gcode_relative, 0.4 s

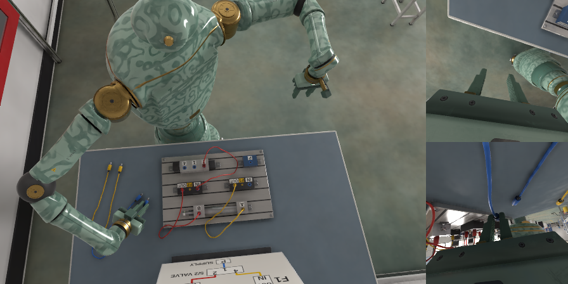R 279 -406 847, -22 70 -67, -95 -32 -3, 12. L 420 341 1020, 1 0 -100, -58 -81 0, 46. Base. Camera 535 -291 1904, -23 25 -94, 70 72 2

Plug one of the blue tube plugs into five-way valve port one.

T1 G91 G1 X3.1 Y34.3 Z53.6 A2.0 B-19.1 C16.0 S0.0
